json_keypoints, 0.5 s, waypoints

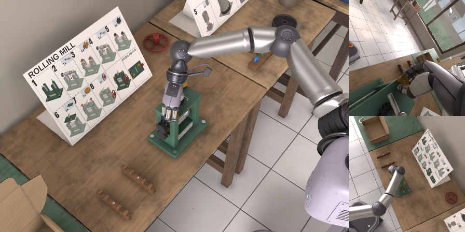R 534 -184 190, 0 -2 -100, 9 100 -2, 22, tips 12 24 104, 18 57 105, 3 58 105, -10 53 102. Base. Camera 350 570 1241, 14 -57 -81, -97 -24 0
{"arm": {"points": [534.2, -182.0, 309.9, 532.1, -205.0, 190.3, 535.7, -163.6, 189.5], "thumb": [12.3, 23.7, 103.5], "index": [18.4, 57.4, 105.1], "middle": [3.1, 58.4, 105.1], "ring": [-10.5, 53.3, 102.3]}, "base": [0.0, 0.0, 0.000]}

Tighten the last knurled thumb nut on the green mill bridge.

{"arm": {"points": [534.4, -178.7, 310.2, 521.5, -185.0, 190.4, 546.0, -174.6, 190.1], "thumb": [14.6, 41.4, 97.8], "index": [16.7, 43.6, 101.1], "middle": [3.4, 51.1, 103.0], "ring": [-10.5, 51.3, 102.3]}, "base": [-0.1, 0.0, 0.000]}
